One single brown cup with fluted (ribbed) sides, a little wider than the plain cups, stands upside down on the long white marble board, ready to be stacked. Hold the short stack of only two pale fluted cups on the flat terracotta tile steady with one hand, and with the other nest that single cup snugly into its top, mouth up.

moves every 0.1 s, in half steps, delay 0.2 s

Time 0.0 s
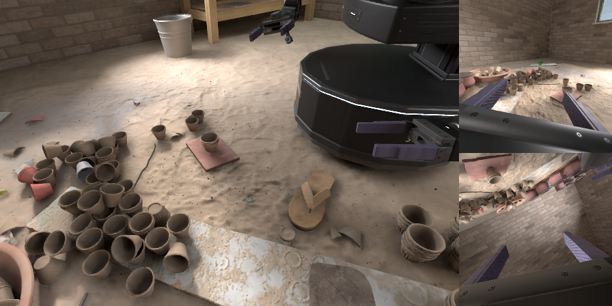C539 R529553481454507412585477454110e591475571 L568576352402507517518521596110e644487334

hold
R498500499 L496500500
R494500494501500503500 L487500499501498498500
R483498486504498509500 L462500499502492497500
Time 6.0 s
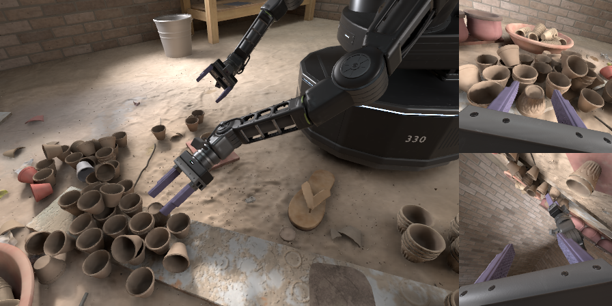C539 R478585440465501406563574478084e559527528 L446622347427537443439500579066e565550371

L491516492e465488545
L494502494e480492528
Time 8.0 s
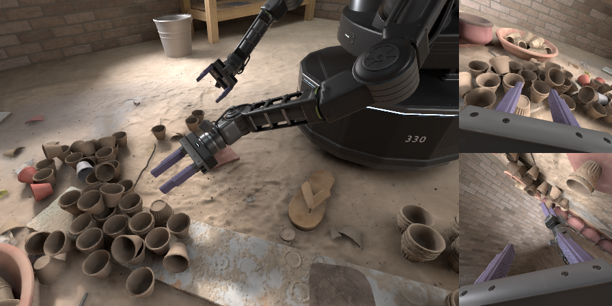C539 R478585440465501406563574477084e559527528 L449607356418535454447486584052e570543357

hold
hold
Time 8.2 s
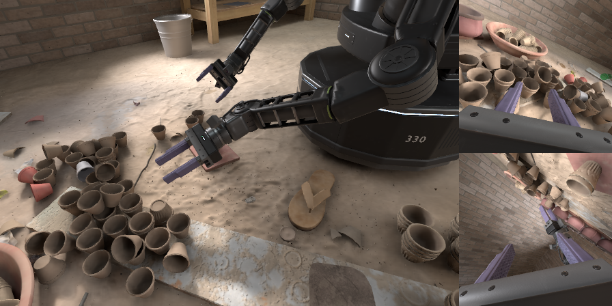C539 R478585440465501406563574477084e559527528 L450604362414533462454477586052e575543352

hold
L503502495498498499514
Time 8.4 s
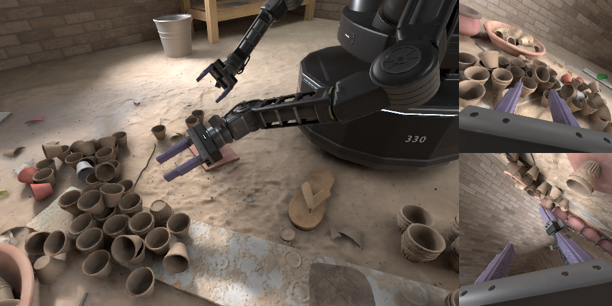C539 R478585440465501406563574477084e559527528 L450604362413533463454476586052e576543352

L508508486497498498500
L510520474493494496500
L510532462491490492500
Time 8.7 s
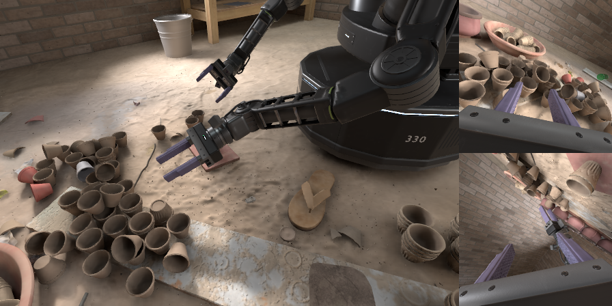C539 R478585440465501406563574478084e559527528 L450604362414533462454477586052e576543352

L501540466489490491500
L492540470487488490500
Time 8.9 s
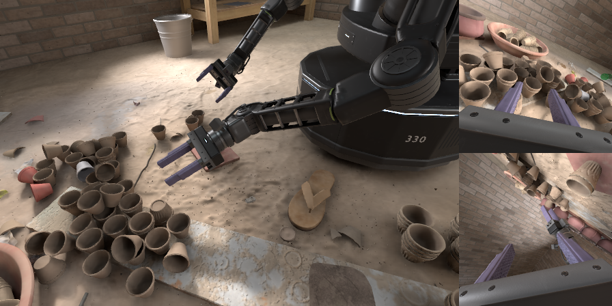C539 R478585440465501406563574478084e559527528 L451606359415533460452480585052e576543353

L484540475485488489500
L481538477487488490500
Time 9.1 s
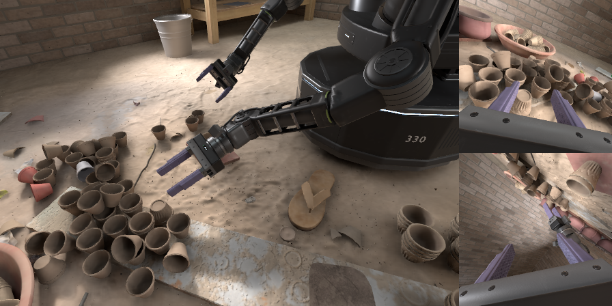C539 R478585440465501406563574478084e559526528 L452611355417534455448485584066e574544355

L481538480489488491500
L481538480492490493500
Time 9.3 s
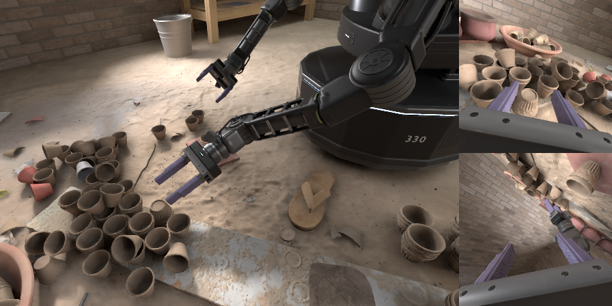C539 R478585440465501406563574478084e559526528 L450616352421534449444492582066e569546360

L482536483496496495500
L483532486498498499486
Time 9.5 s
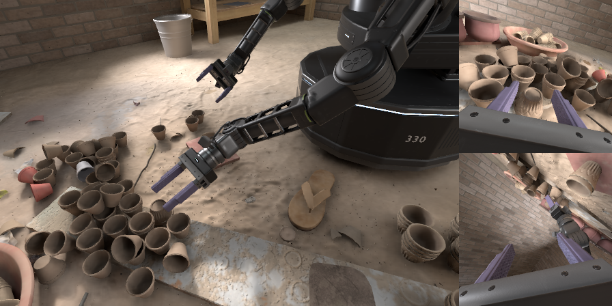C539 R478585440465501406563574478084e559526528 L447620349424534444440497580066e564547367

L490520490
L496508495
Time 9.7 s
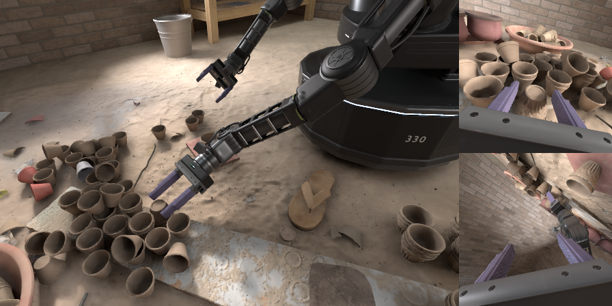C539 R478585440465501406563574478084e559526528 L445624347426534442438500579066e560548375

hold
L499500502
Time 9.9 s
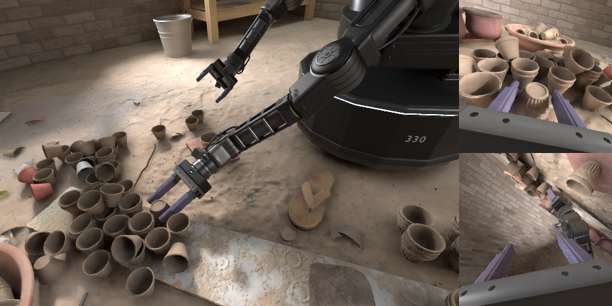C539 R478585440465501406563574478084e559526528 L444627346426534442438500578066e557548381

hold
hold
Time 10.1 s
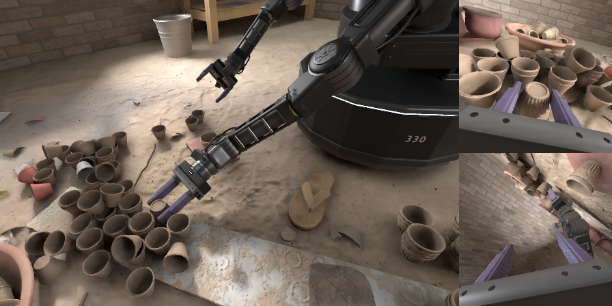C539 R478585440465501406563574478084e559526528 L443628346426534442438500579057e557548382

hold
hold
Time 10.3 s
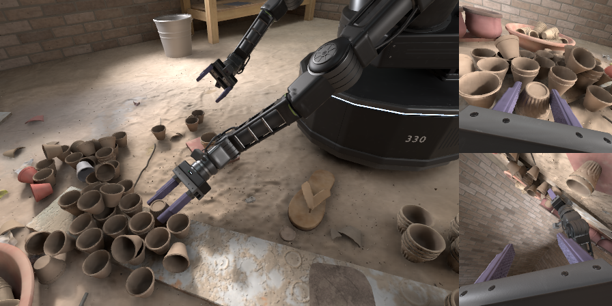C539 R478585440465501406563574477084e559526528 L443628346426534442438500578056e557548382

L502496504
L507490508
L512474516
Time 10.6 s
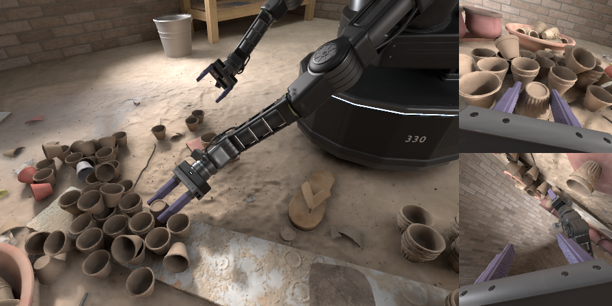C539 R478585440465501406563574477084e559527528 L443628346426534442438500578056e557548382

L516458521
L515448518
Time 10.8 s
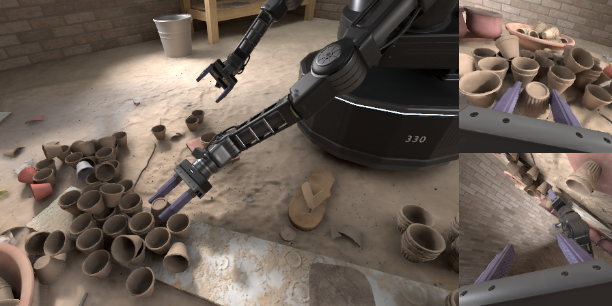C539 R478585440465501406563574477084e559527528 L445627347426534442438500578056e558548380

L510442515501502503500
L506440517506508506500
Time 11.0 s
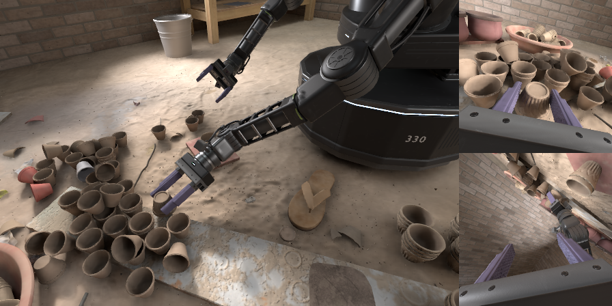C539 R478585440465501406563574477084e559527528 L447622350426534442438500578056e561548373

L506440526513512510500
L509444540517518514500e549492447
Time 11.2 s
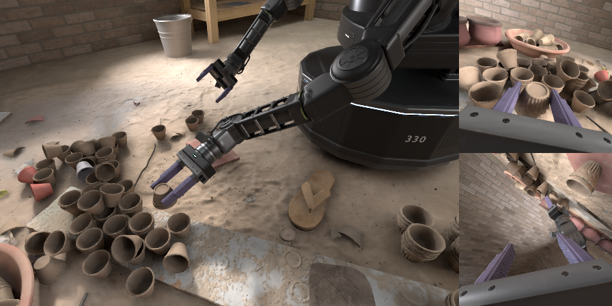C539 R478585440465501406563574477084e559527528 L448616352425534443439498579056e564546367

L513452554522522517500e554496455
L516462560524522518500e553498464
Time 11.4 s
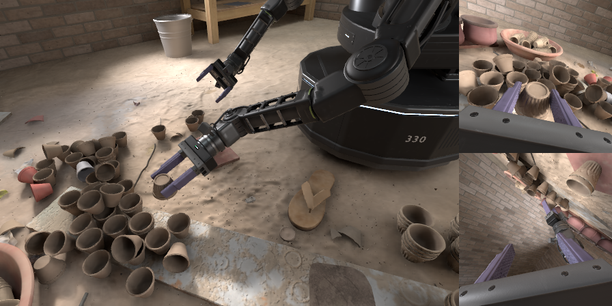C539 R478585440465501406563574477084e559527528 L448609355421535449443491582056e568544360

L516472564524522518500e547502474
L516474564523524520500e546506480
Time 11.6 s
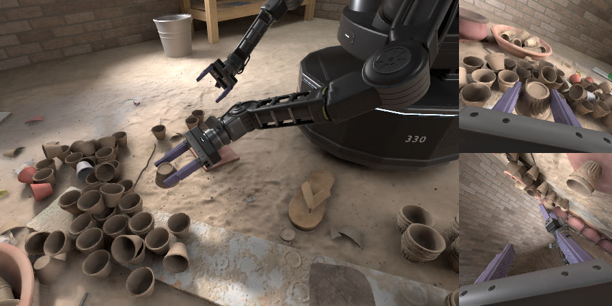C539 R478584440465501406563574477084e559527528 L450605361415534459451480585056e574544354

L515474562523524520500e537496480
L517474563524524518500e525490480
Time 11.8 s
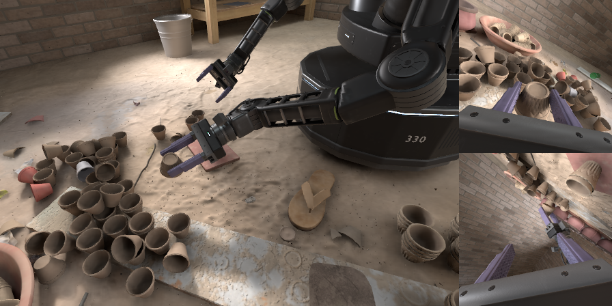C539 R478585440465501406563574477084e559527528 L453602368410532469460469586056e579544351

L519476564524524518500e527496485
L520476562524522518500e521494487
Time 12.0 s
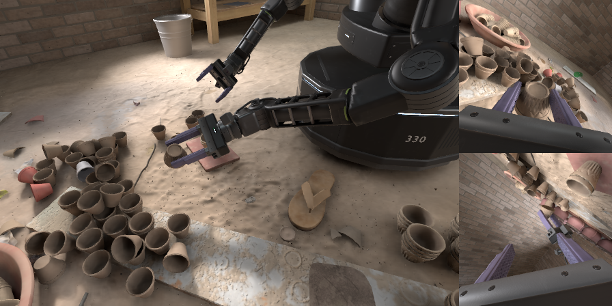C539 R478584440465501406563574477084e559527528 L455599375406528480470459586056e583544349

L520474562524522518500e519498490
L520474562525524517500e519502495
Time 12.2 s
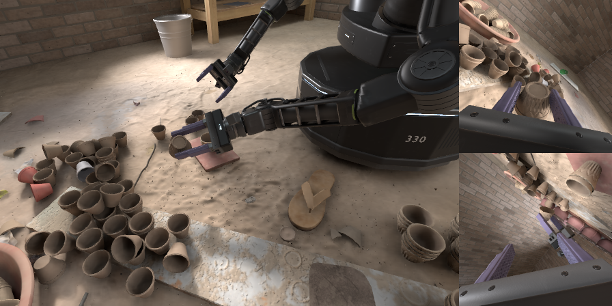C539 R478585440465501406563574477084e559527528 L457597381403523491480449584056e586543347

L520472562524524518500e510496494
L521472560524522518500e504498498
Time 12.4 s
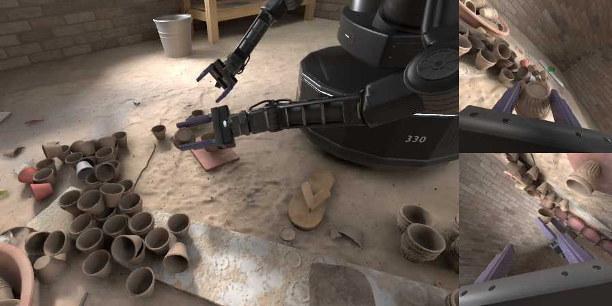C539 R478585440465501406563574478084e559527528 L460594388402517501490440580056e588542346

L520472562524522518500
L521472560524522518500
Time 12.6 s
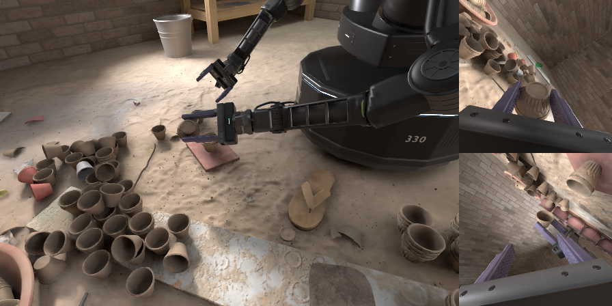C539 R478585440465501406563574477084e559527528 L462591395401510511501433574056e589542345

L523472561524524518500
L523472561524524518500
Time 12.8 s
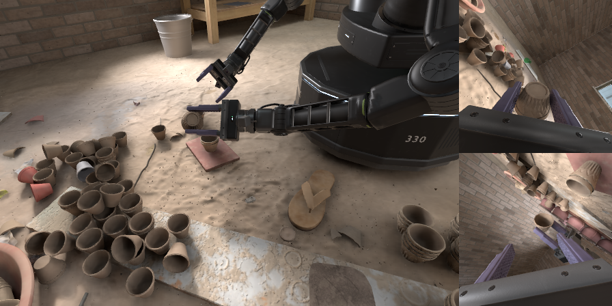C539 R478585440465501406563574478084e559527528 L465589402402503520511426567056e590543345

L523472561524522518500
L524470560524522518500
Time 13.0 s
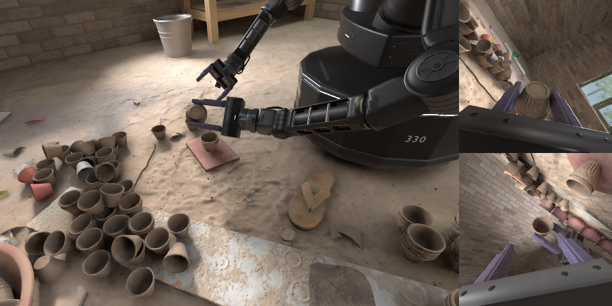C539 R478585440465501406563574478084e559527528 L467586408404494528522422558056e589543346

L523470557524522518500
L520474553522520517500
